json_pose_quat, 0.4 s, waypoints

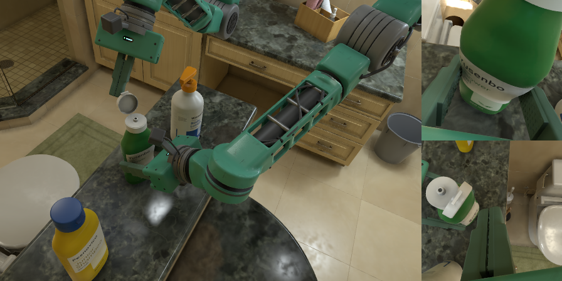R 547 -254 1212, 63 5 -77, 27 -95 16, 0. L 568 -201 1098, -12 -86 -50, -99 14 0, 61. Camera 907 61 1646, -63 -20 -75, -42 90 12
{"right": {"position": [0.547, -0.254, 1.212], "rotation": [0.030, 0.928, 0.157, 0.337], "gripper": 0.000}, "left": {"position": [0.568, -0.201, 1.098], "rotation": [0.377, 0.569, -0.653, 0.329], "gripper": 0.061}}

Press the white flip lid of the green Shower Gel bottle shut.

{"right": {"position": [0.559, -0.233, 1.225]}, "left": {"gripper": 0.057}}
